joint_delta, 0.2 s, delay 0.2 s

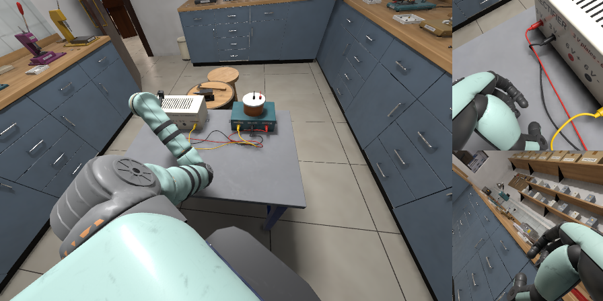R joints 1 32 16 128 44 -57 31, 488 -360 193, 61 8 -79, 79 -7 61, 14, tips 14 21 91, 14 58 92, 6 36 62. L joints 38 11 75 118 43 -156 120, 313 572 127, 55 -20 -81, 46 -73 50, 13, tips 14 -21 91, 14 -58 92, 5 -36 62. Torso joints 232. Base. Head 40 47. Camera 123 51 588, 41 44 -80, 64 -77 -9

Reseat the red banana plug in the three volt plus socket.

done
